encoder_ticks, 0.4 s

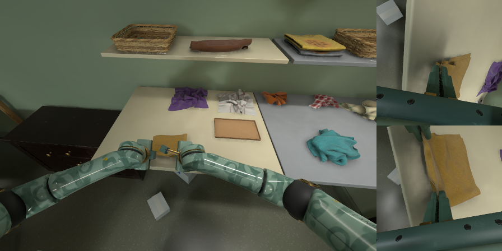R joints 50 8 -78 86 38 -72 4, 489 90 851, 52 35 -78, 83 1 56, 3. L joints 33 42 -56 111 41 -85 -6, 484 209 850, 57 0 -82, 82 1 57, 4. Torso joints 371. Base. Head 6 46. Camera 135 8 1409, 69 7 -72, 10 -99 0
2619,2134,1158,3027,2479,1231,2089,3,2421,2528,1407,3313,2510,1085,1985,4,371,0,0,2048,2114,2570

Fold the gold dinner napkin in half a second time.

2602,2138,1151,3040,2448,1232,2104,5,2401,2533,1404,3322,2483,1095,2001,2,371,0,0,2048,2114,2570
